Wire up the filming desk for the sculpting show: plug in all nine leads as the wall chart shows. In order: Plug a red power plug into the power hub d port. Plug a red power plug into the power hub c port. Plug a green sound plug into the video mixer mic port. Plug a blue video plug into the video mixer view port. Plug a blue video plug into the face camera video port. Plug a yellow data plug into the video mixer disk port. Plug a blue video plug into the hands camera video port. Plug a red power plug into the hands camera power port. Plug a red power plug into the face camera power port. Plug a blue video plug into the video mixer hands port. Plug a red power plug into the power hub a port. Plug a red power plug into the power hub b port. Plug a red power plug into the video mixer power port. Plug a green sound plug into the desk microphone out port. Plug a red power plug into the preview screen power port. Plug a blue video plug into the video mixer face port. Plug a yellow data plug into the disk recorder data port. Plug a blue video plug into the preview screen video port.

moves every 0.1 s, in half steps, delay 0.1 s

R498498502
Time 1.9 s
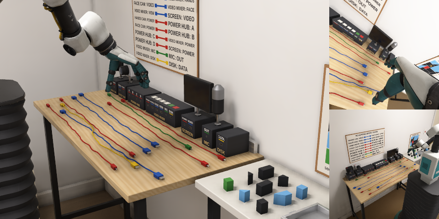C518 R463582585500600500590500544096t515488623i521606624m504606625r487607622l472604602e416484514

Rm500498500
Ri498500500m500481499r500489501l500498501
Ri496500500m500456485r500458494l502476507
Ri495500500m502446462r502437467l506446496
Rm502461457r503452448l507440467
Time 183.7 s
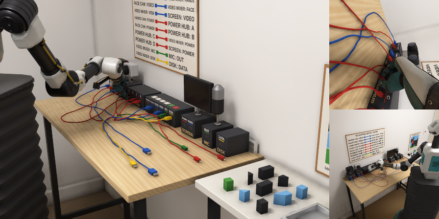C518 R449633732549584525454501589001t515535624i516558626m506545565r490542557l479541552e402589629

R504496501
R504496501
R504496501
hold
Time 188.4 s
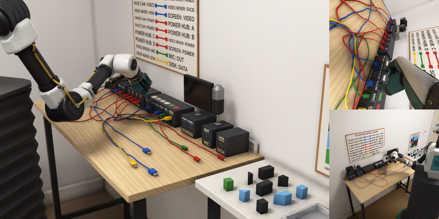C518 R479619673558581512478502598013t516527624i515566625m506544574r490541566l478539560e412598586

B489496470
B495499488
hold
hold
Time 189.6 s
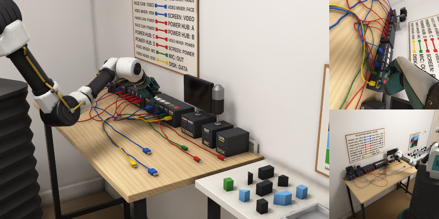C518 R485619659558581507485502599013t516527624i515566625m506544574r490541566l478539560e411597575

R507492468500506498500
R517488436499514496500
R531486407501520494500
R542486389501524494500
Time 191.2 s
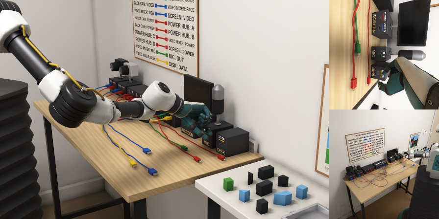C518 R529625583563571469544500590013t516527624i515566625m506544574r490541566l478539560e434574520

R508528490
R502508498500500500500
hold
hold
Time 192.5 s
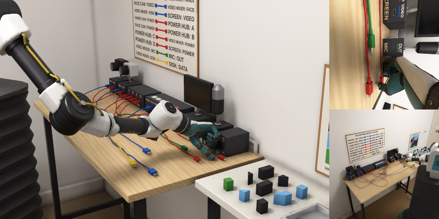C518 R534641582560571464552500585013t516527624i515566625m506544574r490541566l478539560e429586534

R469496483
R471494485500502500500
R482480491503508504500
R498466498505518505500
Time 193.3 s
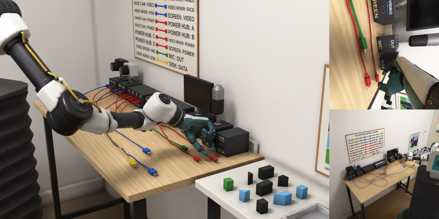C518 R528635578548576457568498573013t516527624i515566625m506544574r490541566l478539560e430583529

R509478503508536509500
R509480503507528507500
R504486501503516504500
hold
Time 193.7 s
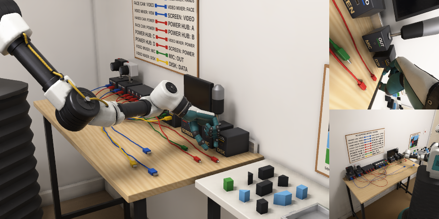C518 R530631579530582452585500552013t516527624i515566625m506544574r490541566l478539560e433584538

R498496500500500500500
hold
hold
hold
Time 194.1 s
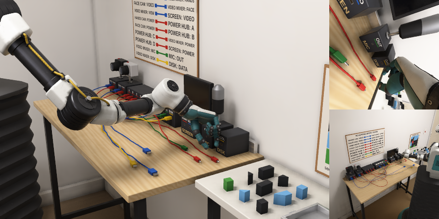C518 R530630579528583451586500550013t516527624i515566625m506544574r490541566l478539560e434584539

R505518495500502500500
R511538492
R507544495500502500500
R504536497
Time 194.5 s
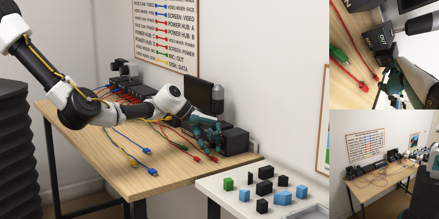C518 R532636577528583451587500549013t516527624i515566625m506544574r490541566l478539560e433585542

R500524498
R500510498
R498500500
hold
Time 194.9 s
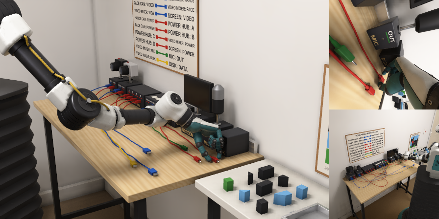C518 R532641577528583451587500549013t516527624i515566625m506544574r490541566l478539560e432587545

hold
Rt500510500i501490500
Rt500502500i501497500m500500499l501500499
Rt500508498i501492497m500500497r500500498l501501498
Rt501512497i502487496r500500497l501500497
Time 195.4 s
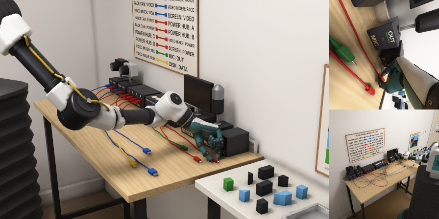C518 R532641577528583451587500549005t515532624i516561625m506544574r490541566l479539559e432587545

Rt501513496i502487496m500500497r500500497l501500497
Rt501511497m500500497r500500497
R496484503498498500500m500500497r500500497l501500497
R491462508498492500500m500500497r500500497
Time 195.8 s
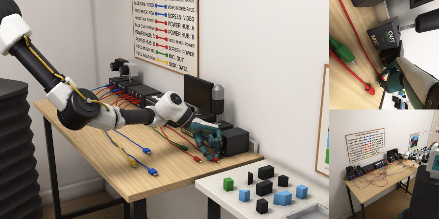C518 R532641577528583451587500549001t515535623i517557624m506544570r490540562l479539556e432587545

R483442519500478500500t501512496m500500497r500500497l500500498
R474434535500462500500m500500497r500501497l500501498
R462438549500450500500
R456450560500446500500m500500497l500501499
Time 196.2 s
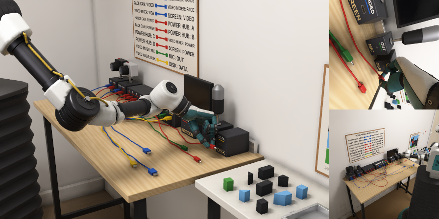C518 R529629583537582457575500566000t515535623i517557624m506544566r490541558l479540553e433584536

R451460567500444502500r499501498l500501499
R450468574500442502500
R448472578500442502500
R445476583500442502500m500501499r500502499l500501499
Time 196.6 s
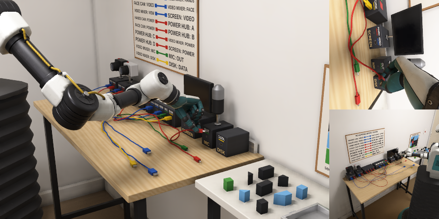C518 R519622598551582475542501591000t515535623i517557624m506544564r490542556l479541552e434579527

R444480585502444502500
R441484591502442502500
R439486596500442502500
R436488602500444502500
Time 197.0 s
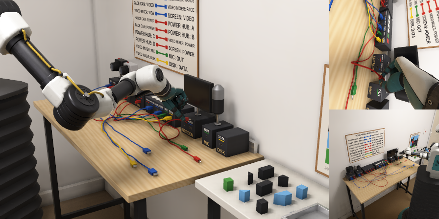C518 R507619617556583498502501600001t515535623i517557624m507545563r490543556l478542551e434580529

R437492604500448502500
R437494606500452502500
R437496606500458502500
R437498604500464502500t503511496
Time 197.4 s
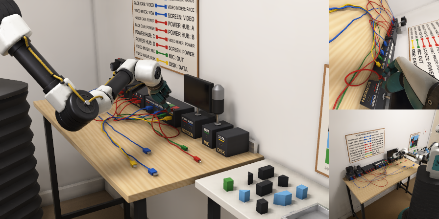C518 R492618643552583520462501593001t515535623i517557624m507545563r490543556l478542551e429590551

R437502606500474502500
R437504606502486500500
R437508608
R440510610500500500500
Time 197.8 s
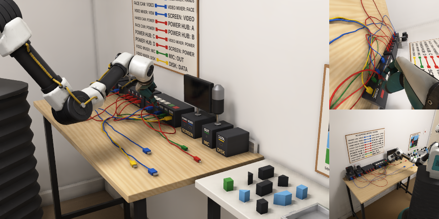C518 R479620666549583527451500587001t516535623i517557624m507545563r490543556l478542551e418594576

R441516608
R446522609
R454528597
R466534585
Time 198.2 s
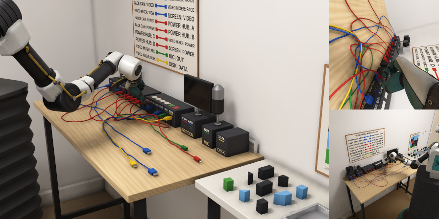C518 R469624687548584526451501587001t516535623i517557624m507545563r490543556l478542551e410591593

R483540564
R499538539
R503528518
R503512504
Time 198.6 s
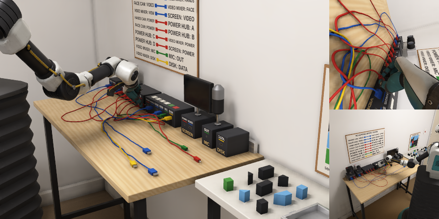C518 R467633699548584526451501587001t516535623i517557624m507545563r490543556l478542551e407584605

hold
hold
hold
hold
hold
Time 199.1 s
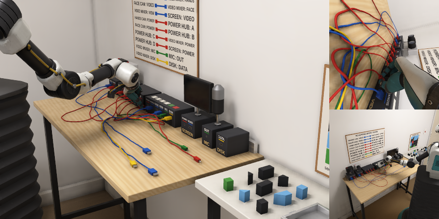C518 R467633699548583527451501587001t516535623i517557624m507545563r490543556l478542551e408584605

R500496500
R500494502
hold
R500494500
R502494502
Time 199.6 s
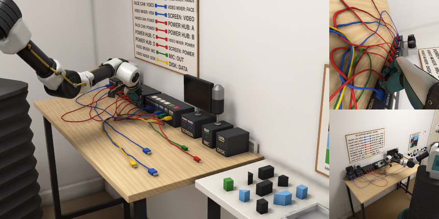C518 R467633699548583527451501587001t516535623i517557624m507545563r490543556l478542551e408583606

R505494503
R505494505
R505496503
R502496502
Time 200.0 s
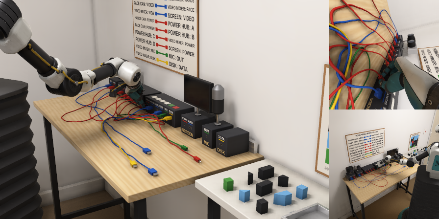C518 R469633700548583527451501587001t516535623i517557624m507545563r490543556l478542551e409582607

R502496502
R502496502
hold
hold
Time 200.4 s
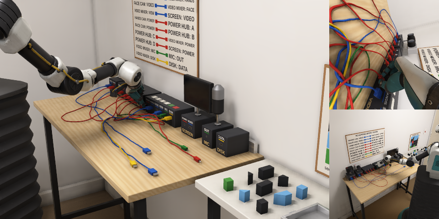C518 R469633701548583527451500587001t517535623i517557624m507545563r490543556l478542551e410581607

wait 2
Rt501518493i503481492m500500501r500499501l500500501
R502494500502498498500t502526489i504475487
R504494499502494498500i504474487
R506496501500490500500m500500499r500501499
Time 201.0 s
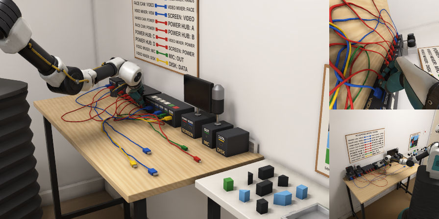C518 R469633701548583527451500587000t516536623i518556624m506545563r490543556l478542551e410581607

R511494502500488500500t503526488l501500499
R513494502500488498500
R515494504500492498500
R515494506
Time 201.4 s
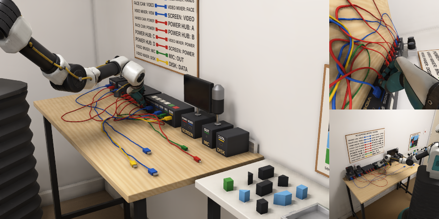C518 R470633701546583531444500583000t517536623i516556624m507545563r490543556l478542551e413578608

R517496507
R517496507
R515494506502500498500t500525489
hold
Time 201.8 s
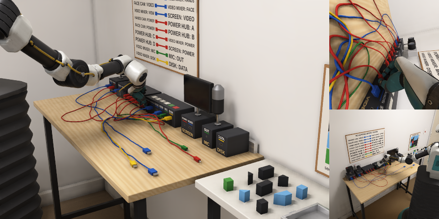C518 R471633702545584531442501582000t519537623i516557624m507545563r490543556l478542551e416575610

hold
R506496501t499519493i504480491
R502496498t499507498i501493498
R502496498t500499500i500501500
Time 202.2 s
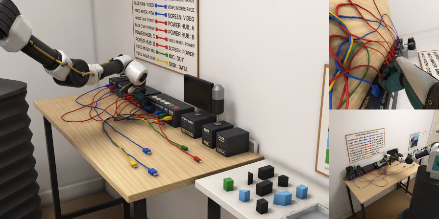C518 R471633702545583532442500582000t518536623i516557624m507545563r490543556l478542551e415576609

R501492496t501497500i500503500
R495470483t500495500i500503500
R489448461500504500500t500496500
R495444436500520500500t500497500m500500501
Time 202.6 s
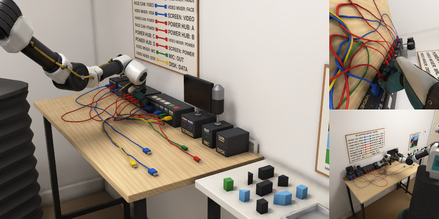C518 R471629699546583532443500582006t519532623i516562625m507545563r490543556l478542551e413582604

R506450418500536500500t498497501i499502500m500500502r500499502l500499501
R520460405500548500500i499503500m500499507r500498506l500498505
R531468399500554498500t497498501i499503500m500499504r500498504l500499504
R538476392500558498500m500499507r500498506l501499506
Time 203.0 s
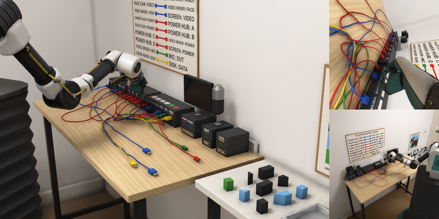C518 R475620681553583518467500594010t517529624i515564625m507544567r490542560l478540554e407593590

R542482391500558500500t499499500i500501500m500500505r500499505
R546486391500558500500m500500505l501499504
R546488393500560498500r500500502l500500502
R548492392500560498500l500500501
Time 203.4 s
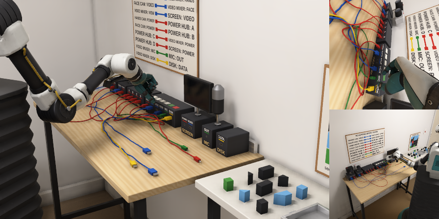C518 R483617660556583499503500600012t516528624i515566625m507544573r490540565l479539559e407597580

R550496392500560498500r500500501
R551502394500558498500
R553506394500560500500
R555510393498560500500
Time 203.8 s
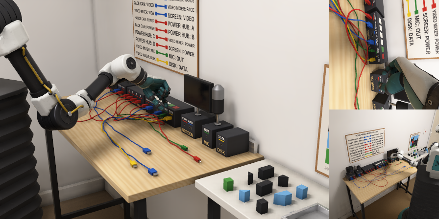C518 R495617634550583474549499587012t516528624i515566625m507543574r490540566l479539560e413598566

R553516395498560498500
R548526402500554498500
R544536413500548498500
R535544433500534498500
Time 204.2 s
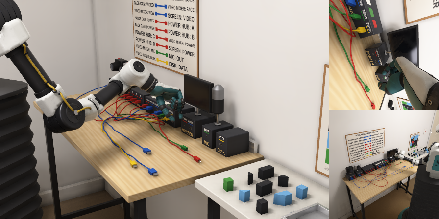C518 R505621615537583458577499564012t516528624i515566625m507543574r490540566l479539560e418596560

R520546460500516500500
R506534479
R501514492
hold
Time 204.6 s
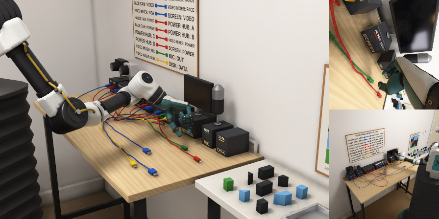C518 R510630604529583452586499551012t516528624i515566625m507543574r490540566l479539560e420595556

hold
hold
R493520497498500500500
R490540492
